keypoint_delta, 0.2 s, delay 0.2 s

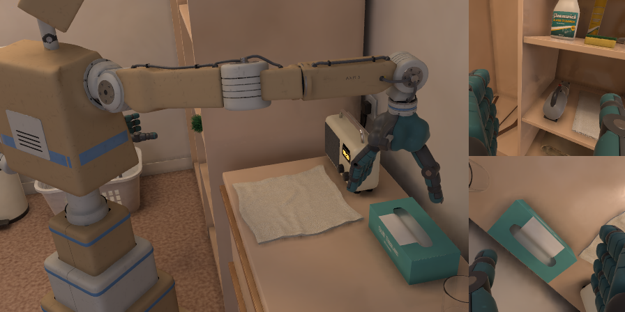R 318 657 1007, -1 100 -3, -82 1 57, 152, tips 0 -91 181, 43 87 184, 14 87 184, -14 87 184, -43 87 184. L -453 915 1926, 86 7 51, 51 -12 -85, 156, tips 0 97 180, 43 -93 183, 14 -93 183, -14 -93 183, -43 -93 183. Camera 1665, -4 48 87, 100 8 0

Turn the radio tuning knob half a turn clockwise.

R482513558472483481520505436t500516499i500483499m500483499r500483499l500483499 L500500501500500499500500499
